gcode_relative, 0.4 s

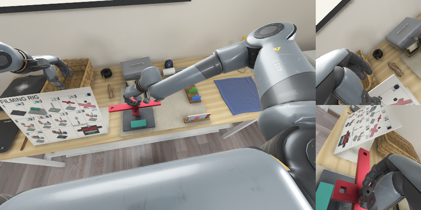R 476 57 172, -1 0 -100, 36 93 0, 20, tips 16 26 123, 25 62 124, 6 63 124, -14 43 56. L 510 300 359, 0 0 -100, -100 1 0, 49, tips 17 -14 123, 27 -80 125, 6 -80 125, -13 -40 67. Base. Head -10 58. Camera 118 -12 704, 52 -9 -85, -17 -98 0

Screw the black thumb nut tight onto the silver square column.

T1 G91 G1 X-0.3 Y-0.2 Z0.1 A0.0 B0.0 C0.0 S23.9
T1 M100 (thumb) -1.0 -11.8 2.3
T1 M100 (index) 0.0 5.6 1.5
T1 M100 (middle) 0.0 7.9 2.4
